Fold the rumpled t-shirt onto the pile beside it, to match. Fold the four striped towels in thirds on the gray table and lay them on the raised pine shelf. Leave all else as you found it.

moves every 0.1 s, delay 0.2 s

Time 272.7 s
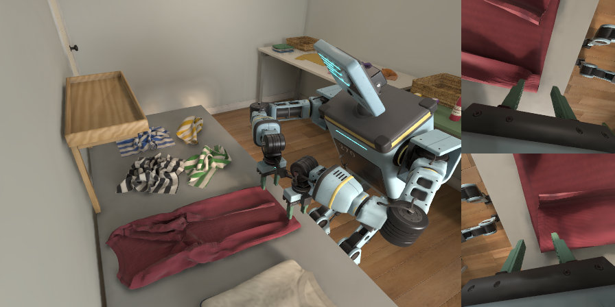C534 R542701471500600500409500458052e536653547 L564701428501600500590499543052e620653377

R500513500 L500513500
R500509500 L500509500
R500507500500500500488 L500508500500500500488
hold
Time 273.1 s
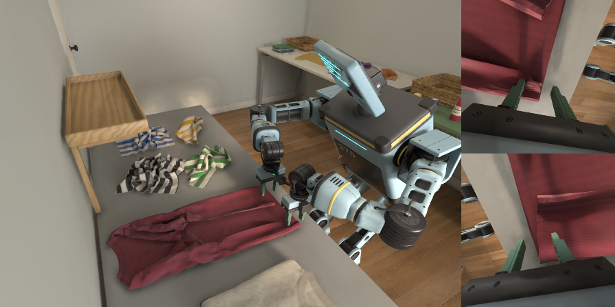C534 R542708471500600500409500458052e536655547 L563707428501600500590499543052e620654377

R499504500500500499480 L499502499500500500485
R498504500 L498502499
R497504500501500499490 L497501498500500500490
R496504499 L496501498
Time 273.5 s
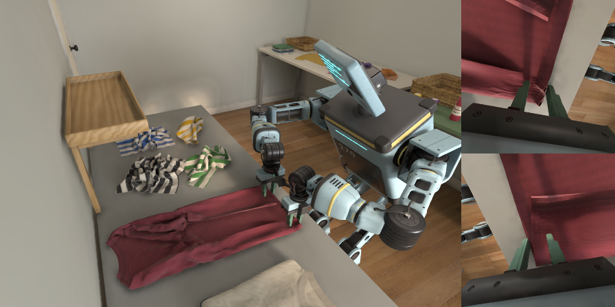C534 R541708470499600499409499458030e536655547 L563708428500600500590500543030e620655378

R496504499501499499490 L495502498500500499490
R495504498 L495502498
R496504499501500500494 L496501498500500500495
R496504499500500500494 L497501498500500500495
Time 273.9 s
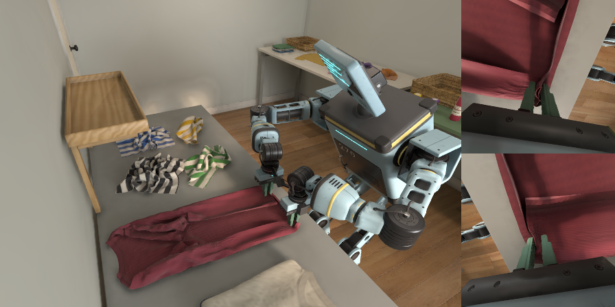C534 R540708470500600500410500457012e537655546 L561708427500600500590500543011e619655378

L497502498
hold
hold
hold
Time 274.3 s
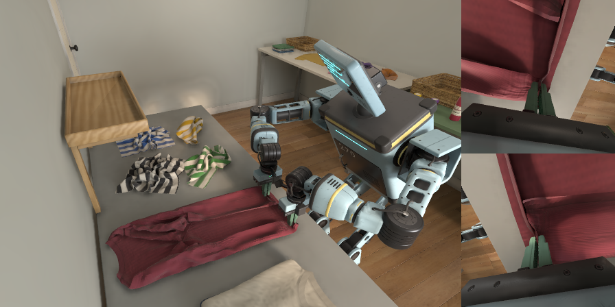C534 R539708469500600499410499457004e537655546 L560708427500600500590500543004e619655378

R502494503502500498500 L503490501501500498500
R506483505503501496500 L507479503502500496500
R509476506503501496500 L509474505502500496500
R510475506502500496500 L511474506502500496500
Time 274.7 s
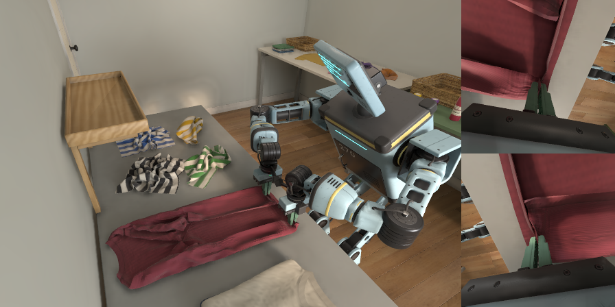C534 R540705470502600501409503458004e536654546 L561704427503600501590497543004e619653378

R510475507502500495500 L511475506502500496500
R511476507503500495500 L511475505502500495500
R512477507503500495500 L512477506502500495500
R512478507502500496500e500488501 L512477506502500496500e500487500
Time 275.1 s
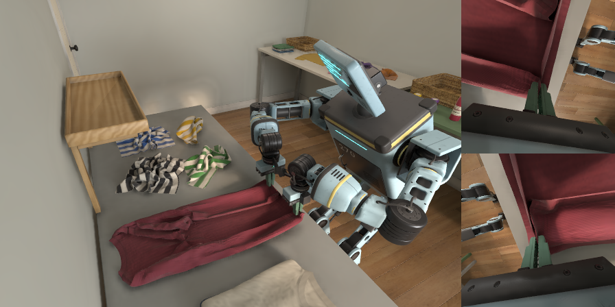C534 R544694473509599505410510458004e536649546 L566693430509600504590490543004e619649378

R512479507e500486502 L513479507
R512480507501500499500e500482505 L512479507500500499500
R513480508e500478505 L513480506e503483499
R513480508e501481506 L514480506e504478498
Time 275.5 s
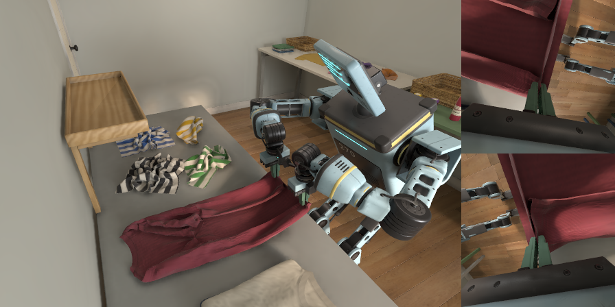C534 R550685476513599507410514458004e536643548 L571684433512599506589486542004e619644378

R515480508e501487506 L515480507e504482498
R515481508e501490506 L515481508e502486499
R515481508 L515481509
R515481509 L516481509
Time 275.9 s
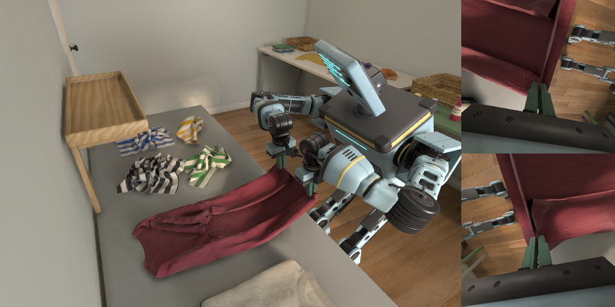C534 R556676480513599507410514458004e536637550 L577675436512599506589486542004e621636377

R516482509e503482505 L517482508
R517482509e504477507 L517483509e505482500
R518483509e504480506 L518483509e507475501
R518483510 L519483510e506480501
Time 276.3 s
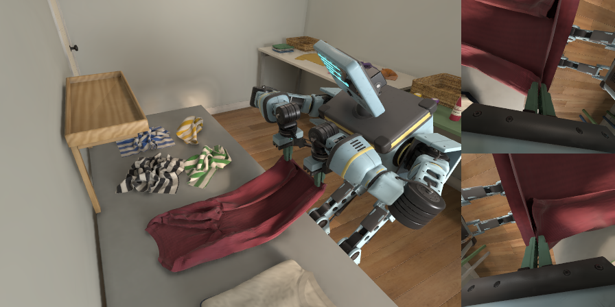C534 R563669483513599507410514458004e537630552 L584668440512599506590486542004e623631377

R518485511 L519485510e504486502
R518486510 L518486509e503489502
R512491506 L512491506
hold
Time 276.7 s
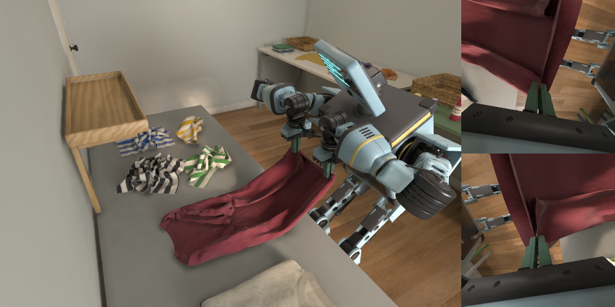C534 R571662488513599507410514458004e539624554 L592661444512599506590486542004e625623378

L500500500500500499500
L499500499
hold
L500500500
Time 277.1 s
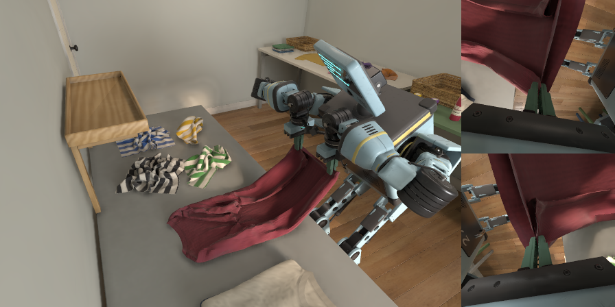C534 R572661488513599507410515458004e539624555 L593660445513599506589486542004e625623378

hold
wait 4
B506500500
B518500500
B531500500
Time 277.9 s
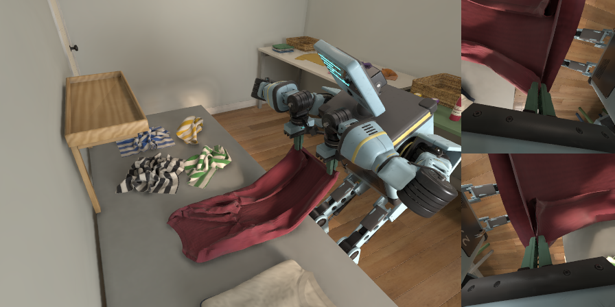C534 R572661488513599507410515458004e538624554 L593660445513599506589486542004e624623377

B543500500
B552500500
B559500499
B563500499
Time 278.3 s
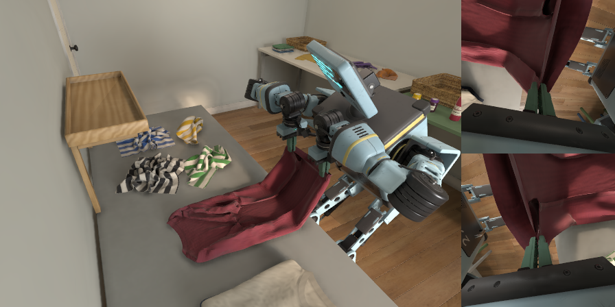C534 R559661482513599507410514458004e523624547 L580660439513599506589486542004e609623370

B565500500
B564500500
B560500500
B553500499
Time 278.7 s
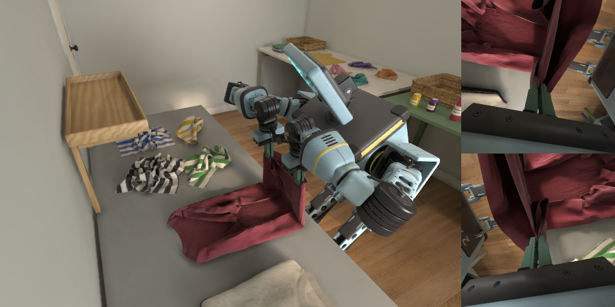C534 R534661470513599507410515458004e498624535 L555660427513599506589486542004e584623358

B544500499
B533500500
B520500500
B508500500
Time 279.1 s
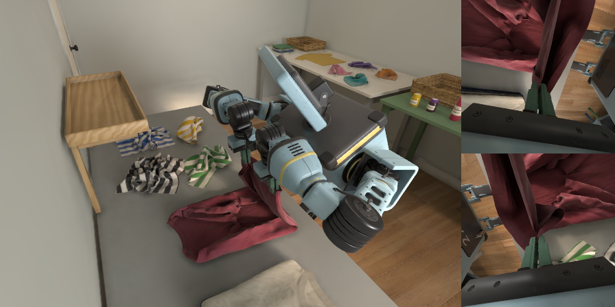C534 R514661461513599507410515458004e480624527 L535660418513599506590485542004e566623350

hold
hold
hold
hold
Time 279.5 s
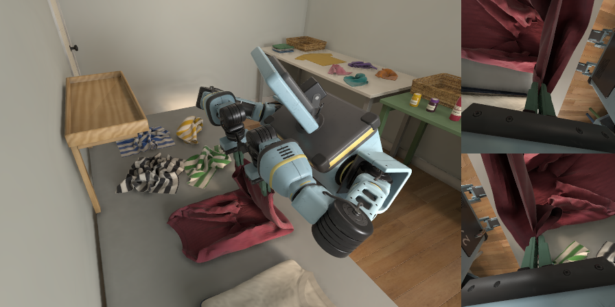C534 R511661460513599507410515458004e478624526 L533660417513599506590486542004e564623349

hold
hold
hold
hold
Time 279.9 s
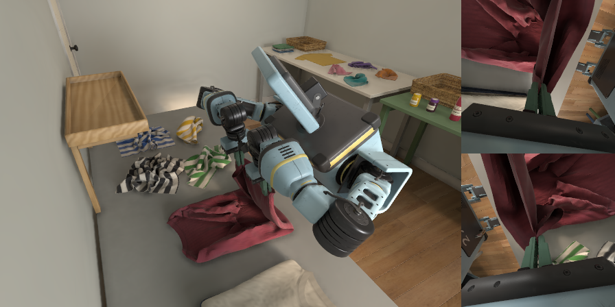C534 R511661460513599507410515458004e478624526 L533660417513599506590486542004e564623349

hold
R490504496500500499500 L489505496500500499500
R480509492501500498500 L479510492501500498500
R474512490501500498500 L474513491
R475512490501500498500 L475512491501500498500
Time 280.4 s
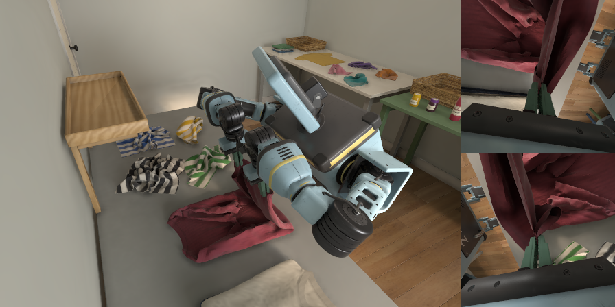C534 R507663458514599507410516458004e478626526 L528662415514599507589484542004e563625350

R477512491501500498500 L476512491501500498500
R477512491 L477513491501500498500
R477513491500500498500 L477514491e493507504
R478513491501500498500 L477514492501500498500e493505505
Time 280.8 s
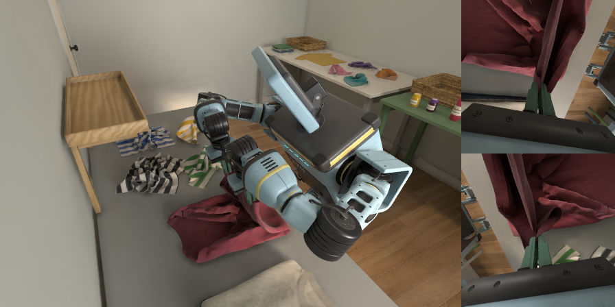C534 R497668454517598509411519459004e477631523 L518668411518598508589481542004e559630351

R479513492501500498500 L477514492
R479514492 L478514491501500498500
R479514492500500498500e499504492 L479514492
R479514491501500498500e500505491 L480515492500500499500e495505503
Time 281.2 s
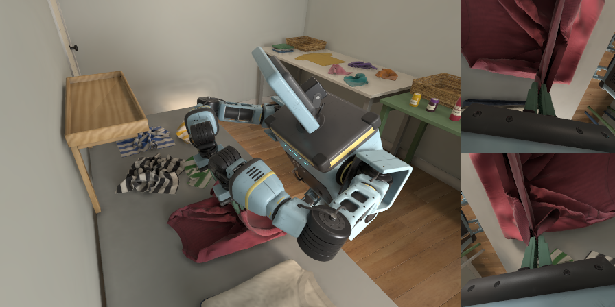C534 R487674450520597510412522459004e476635520 L508674407521597510588477541004e555633354

R480514491e500507490 L480516493500500499500e492508508
R480515492 L480514492e491508508
R480517492 L480517493
R481517492 L480517493
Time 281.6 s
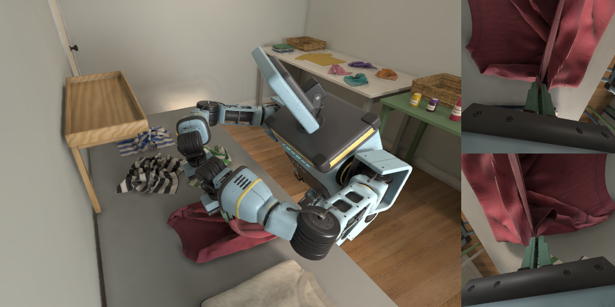C534 R478680447522597511412525459004e476637516 L500680403522597510588476541004e551636357

R482517492 L481517493
R481517493 L482518492
R481518493 L482518493
R482519492 L482518493
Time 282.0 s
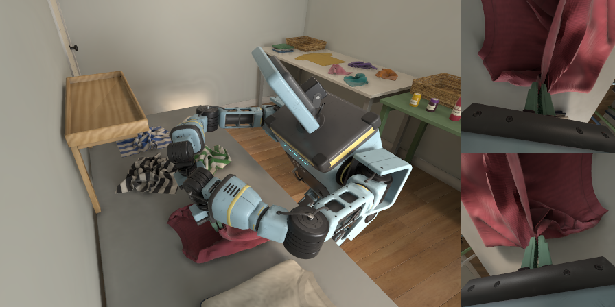C534 R470687443522597510412525459004e477641511 L491688400522597510588476541004e548641361

R483519492 L483519493
R483519493 L483520493
R483520493 L484520494
R484519493 L485519494
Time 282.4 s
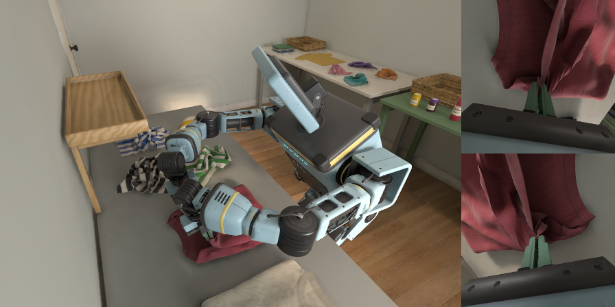C534 R462695440522597510412525459004e478646506 L484696397522597510588476541004e544645365

R491512496 L491511497
R497504499 L497504499
R500500500
hold
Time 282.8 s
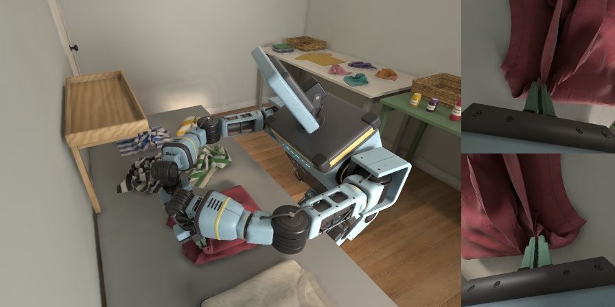C534 R458701438522597510412524459004e479648502 L480701395522597510588476541004e541647369

hold
hold
hold
hold
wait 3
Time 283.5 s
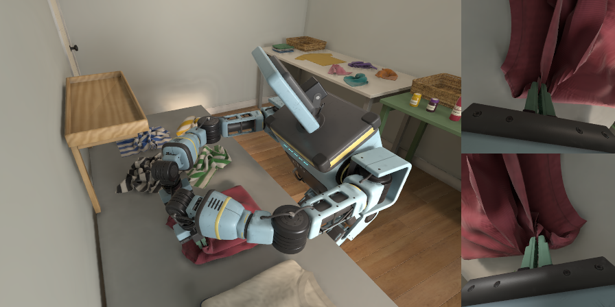C534 R458701438522597510412524459004e479648502 L480701395522597510588476541004e542647369

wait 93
R499500500499500501504 L499500500500500501505
R498501499499500502510 L498501499500501502511
R498501499499500502500 L498501499
R498501498499499502508 L498501499499500502507
R497501499499499502500 L497501499499500502500
R496501498499500503500 L496501498499500502500e500496500
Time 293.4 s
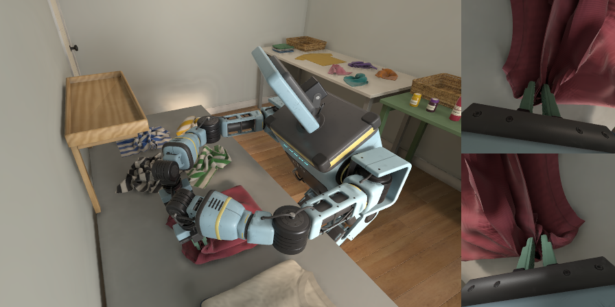C534 R458701438520598509411522459021e479648503 L479701395520598510589478541021e542647368

R494501498498500504500e499496502 L494501497499500504500
R493501497498500505500e500495504 L493501497498500505500
R491501496497500506500 L491502496497500506500
R490503495497500506500 L489502495497500506500
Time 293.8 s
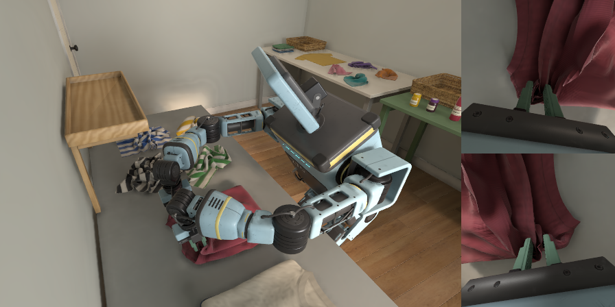C534 R455702437515599507411516458022e479647503 L477701394515599508590483541022e542646368

R489502495497500505500 L489502495498500506500
R489502495498500505500 L490502495497500506500
R491501495497500506500 L491501496497500506500
R493500496497500506500 L492499497498500506503
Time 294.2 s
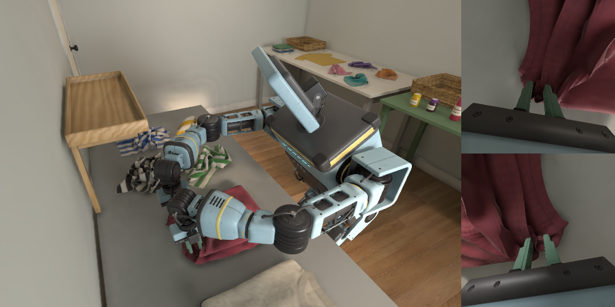C534 R451702435507600503410507458022e479647503 L473702392506600504591493542022e542646367

R495495498 L495495498
R497491499500500501504 L497491498499500501503
R498486500 L498486499
R498483501500500500515 L499483499500500500515
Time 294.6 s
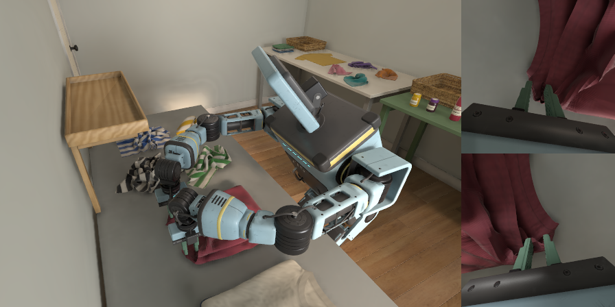C534 R448701434500600500409500458022e479646504 L470701390500600501591500542026e543645367

R498483502 L500483500
R499485502500500500515 L500485500500500500515
R500486503 L501486500
R501486503500500500516e500489505 L502487501500500500515
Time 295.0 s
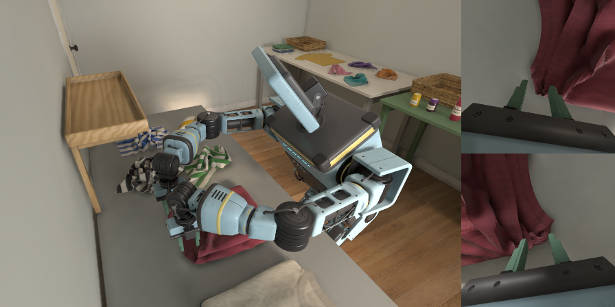C534 R448694434500600500409500458048e478643504 L470694390500600500591500542048e543642367

R501487504 L503487501
R501488505 L503488501
R500492503 L502492501
Le502495499
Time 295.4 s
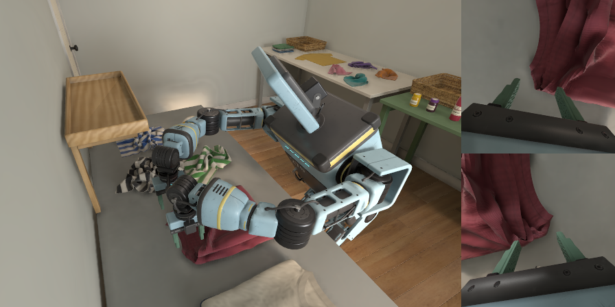C534 R448689436500600500409500457070e478639506 L471689390500600500591500542070e543639367

hold
hold
R500500502 L506500513500500500495
R499500503 L512500527500500500490
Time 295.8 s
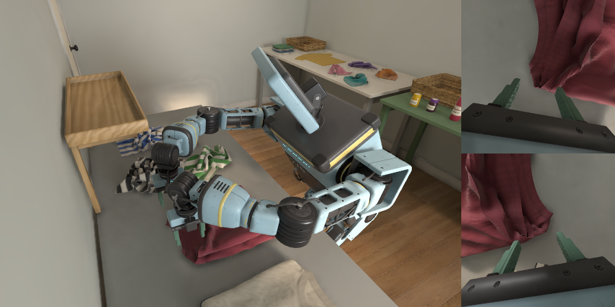C534 R448687436500600500409500457070e478639506 L471688391500600500591500542070e543638366

R498500504 L515501533
R498500504 L515501532500500500495
R498500504 L515502531
R498500504 L514502531500499499495
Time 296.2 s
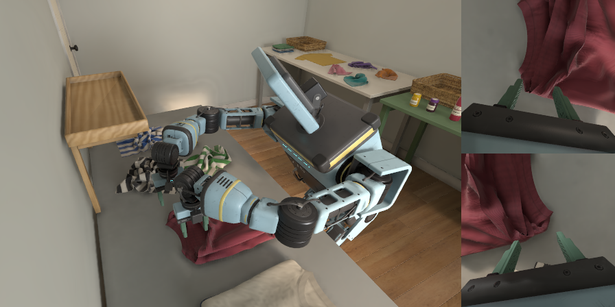C534 R447687437500600500409500458070e478639508 L476688402500600500591500542055e543638366

R498500504 L514501532e495498508
R498500504 L514501530e496497507
L509500519e498498504
R500500501 L503500506e499499502
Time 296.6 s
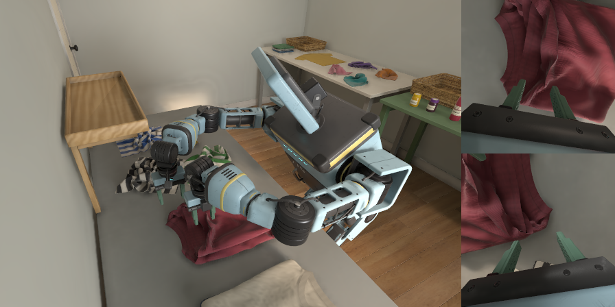C534 R447687439500600500409500457070e477639509 L481688415500600500591500543050e542638369

hold
hold
hold
hold
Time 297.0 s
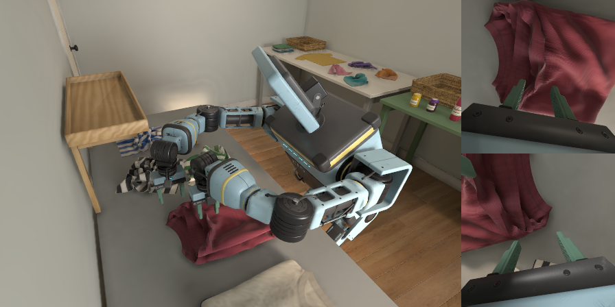C534 R446687439500600500409500457070e477639509 L483688418500600500590500543050e542637370

R498499503 L494501504500500500489
R496499506500501501500 L489503507500500500477
R495500507 L487506510
R495501506500500500500 L488507509500500501465
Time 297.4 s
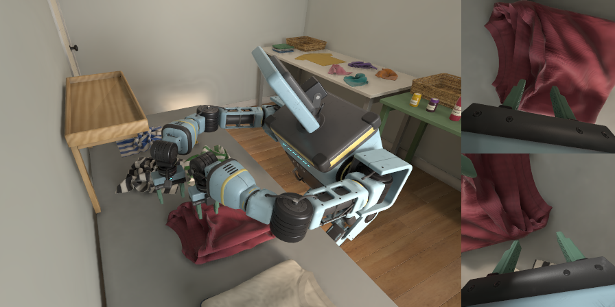C534 R446687440500600500409500458070e477639510 L481689419500600500590499543050e540638372

R496500505 L491508507
R497500505 L493509505500500500467
R498500503 L494510504
R499500502 L496510503
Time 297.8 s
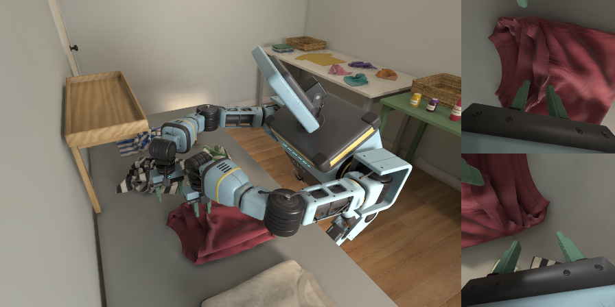C534 R444687443500600500409500458070e477639512 L477692422500600500591500542018e537640377

R499500501 L498513501500501501500
L500516500
R500500500 L501519500
L501520501
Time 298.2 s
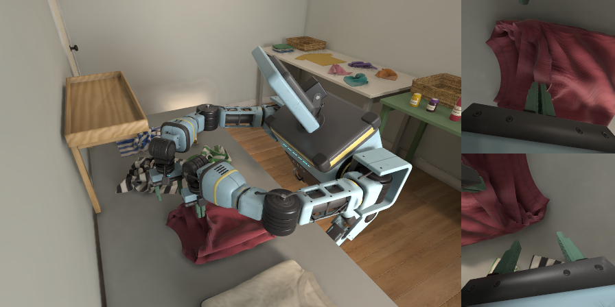C534 R443687444500600500409500458070e477639513 L475697423500600500591500542004e537643378

L501517501e500505500
L500512501
L499506499500500500497
L496503498
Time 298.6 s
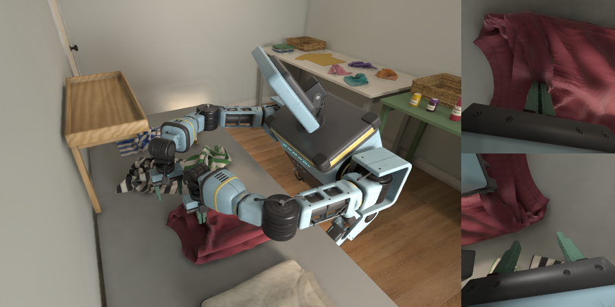C534 R443687444500600500409500458070e477639513 L475705424500600500591500542004e537646378

L492500496500499500506
L490500495
L488500493500500500500
L486501493500501500497
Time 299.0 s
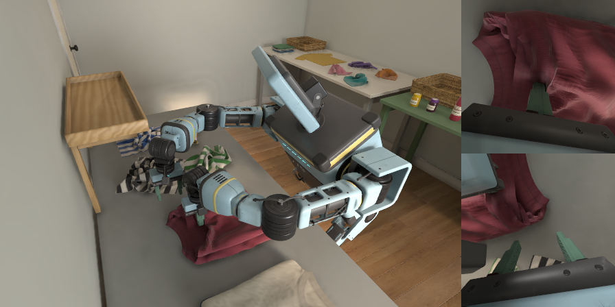C534 R444687444500600500409500458070e477639513 L473706422500600500591500542004e536647379

L486500493
L487500493500500500506
L490500494
L493499495
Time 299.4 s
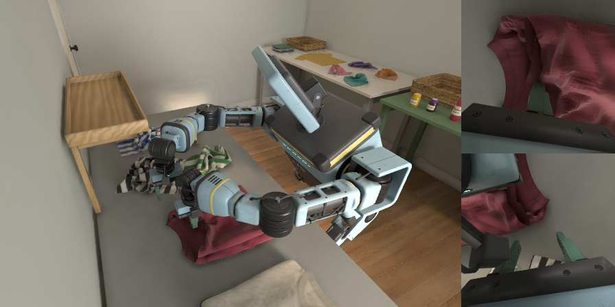C534 R443687444500600500409500458070e477639513 L468706419500600500591500542000e534647383

L495495495
L498490494
L500483492
L501477490
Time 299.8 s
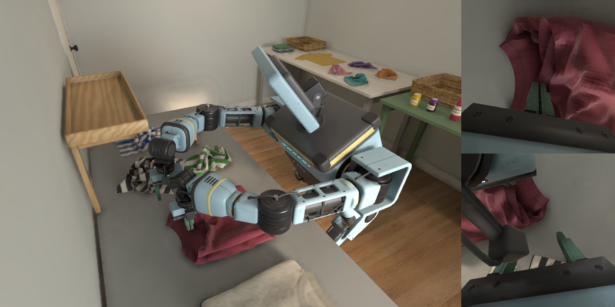C534 R444687444500600500409500458070e477639513 L465705417500600500591500542002e534647384

L503472489
L504472489e503482492
L502482493
L501493497
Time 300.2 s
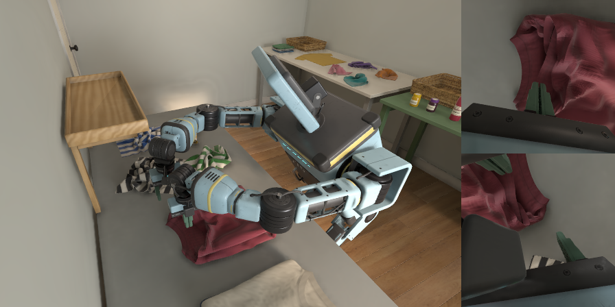C534 R443687444500600500409500458070e477639513 L466694413500600500591500542002e536641380

hold
hold
L513503497
L526505493
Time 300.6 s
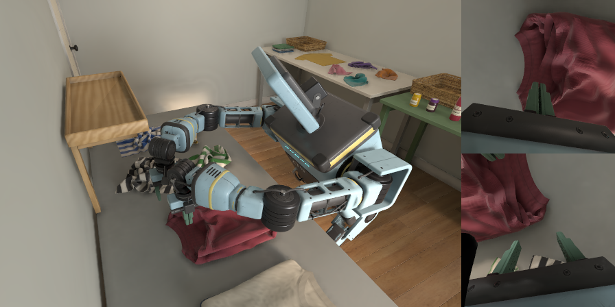C534 R443687444500600500409500458070e477639513 L466691411500600500591500542002e536639380

L529507490500499500500
L525507492
L519509494
L514510496
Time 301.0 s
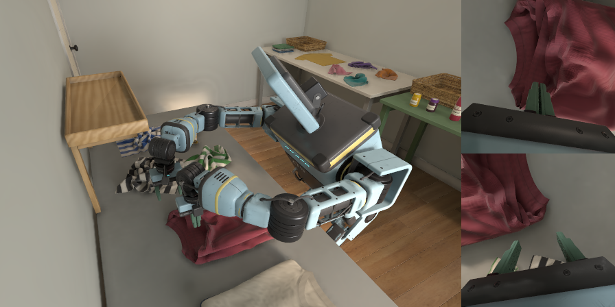C534 R444687444500600500409500458070e477639513 L476693409500600500591500543002e542641368

L508513498
L504516500
L502519500
L502520500e501507499
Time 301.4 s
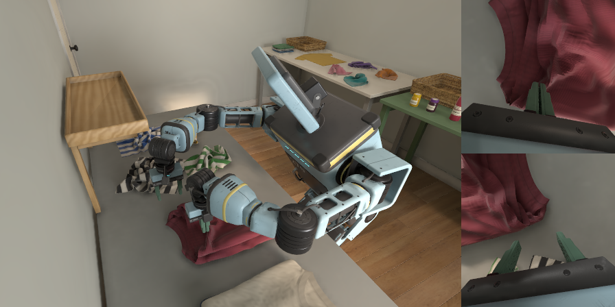C534 R444687444500600500409500458070e477639513 L481698407500600500590500543002e544644364

L501517500
L500511499
L499507498
L497502497
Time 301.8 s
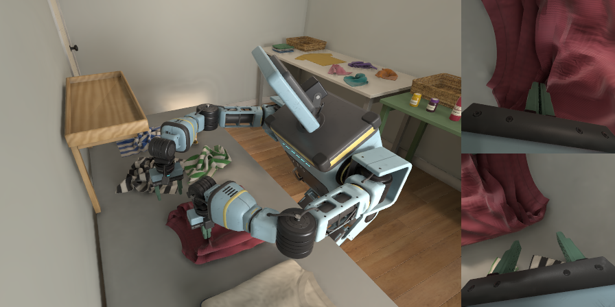C534 R444687444500600500409500458070e477639513 L482706407500600500591500543002e545647364

L494500495
L491500494
L488500493
L488500493
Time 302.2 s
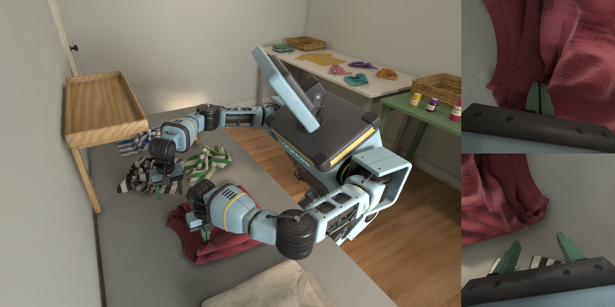C534 R444687444500600500409500458070e477639513 L480707406500600500591500543002e544647365

L488500492
L489500492
L491500493
R500500500500500500503 L494499494500500501505
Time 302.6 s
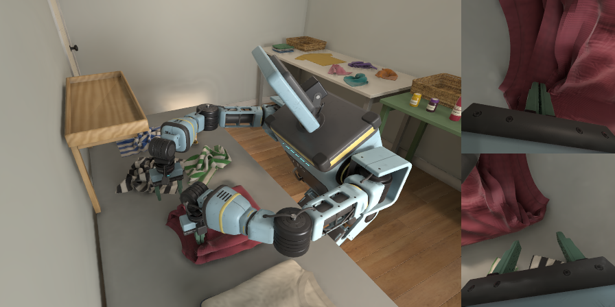C534 R444687444500600500409500458070e477639513 L475707402500600500591500542002e542648367

R502501498 L496493495
R503502495 L498487495500500500504
R505503492 L499482495
R506504492500500499504 L500480494499500500517
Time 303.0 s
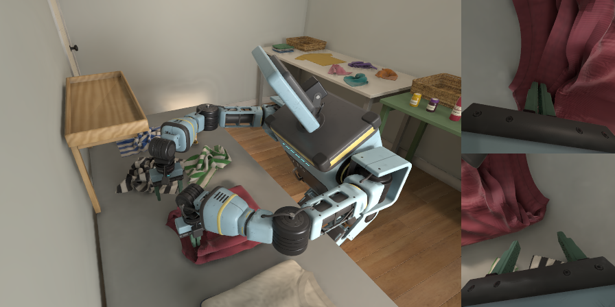C534 R444688443500600500409500458073e477639512 L472705400499600500591500543006e542647368

R506503493 L501482493e503488496
R505503494 L501486493500500500520e503489496
R505503493 L501489493
R505502493500500501505 L501489493500500500521
